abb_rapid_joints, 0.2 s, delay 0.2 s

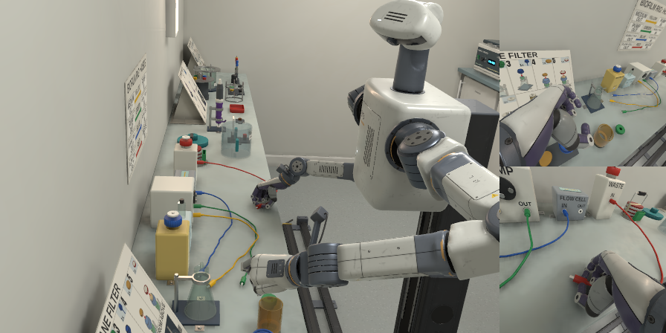R joints -31 24 38 93 57 -42 7, 322 -559 -4, 27 30 -91, 74 -67 0, 1, tips 18 35 105, 19 57 107, 6 43 67, -10 40 60, -21 39 54. L joints 60 97 -89 127 132 -19 -9, 380 262 243, -12 -70 -71, -99 17 0, 21, tips 17 -22 106, 17 -72 107, 6 -44 74, -10 -40 66, -21 -39 60. Torso joints 781. Base. Camera 515 1228 870, -8 -93 -37, -100 6 6
T_ROB_R: MoveAbsJ [-31.0,24.2,38.1,92.7,56.9,-41.6,7.0], vmax, fine, tool0;
T_ROB_R: g_MoveTo 0.6;
T_ROB_R: Set_thumb [18.0,34.8,105.5];
T_ROB_R: Set_index [18.5,57.4,107.1];
T_ROB_R: Set_middle [6.3,43.4,67.1];
T_ROB_R: Set_ring [-9.8,39.7,59.6];
T_ROB_R: Set_little [-21.2,39.3,54.2];
T_ROB_L: MoveAbsJ [59.8,97.1,-89.3,126.6,132.0,-19.3,-8.7], vmax, fine, tool0;
T_ROB_L: g_MoveTo 20.9;
T_ROB_L: Set_thumb [16.6,-22.0,106.2];
T_ROB_L: Set_index [17.0,-72.0,107.3];
T_ROB_L: Set_middle [6.1,-43.7,73.9];
T_ROB_L: Set_ring [-10.2,-40.3,66.0];
T_ROB_L: Set_little [-21.1,-38.7,59.9];
Set_torso [781.1];
Set_base [0.0,0.0,0.0];

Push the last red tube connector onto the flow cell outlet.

T_ROB_R: MoveAbsJ [-25.2,25.0,40.8,97.9,41.8,-53.1,27.5], vmax, fine, tool0;
T_ROB_R: Set_thumb [20.4,52.7,94.8];
T_ROB_R: Set_index [23.0,38.7,95.4];
T_ROB_R: Set_middle [6.3,43.4,62.9];
T_ROB_R: Set_ring [-9.7,41.1,55.3];
T_ROB_R: Set_little [-21.2,40.4,51.7];
T_ROB_L: MoveAbsJ [59.7,96.9,-89.2,126.5,131.7,-19.3,-8.2], vmax, fine, tool0;
T_ROB_L: g_MoveTo 21.0;
T_ROB_L: Set_thumb [16.6,-21.9,106.1];
T_ROB_L: Set_middle [6.1,-43.7,74.0];
T_ROB_L: Set_little [-20.8,-38.7,59.9];
Set_base [0.0,-0.1,0.0];
